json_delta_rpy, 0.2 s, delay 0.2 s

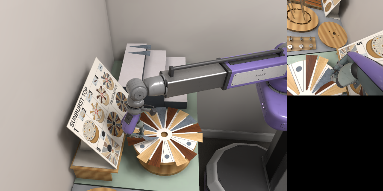R 680 322 218, -34 -26 -90, 65 63 -43, 0, tips 14 41 122, 23 52 120, 6 51 123, -8 29 64, -17 31 56. Base. Camera 544 1002 1109, 12 -71 -69, -99 -12 -4

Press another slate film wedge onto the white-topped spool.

{}
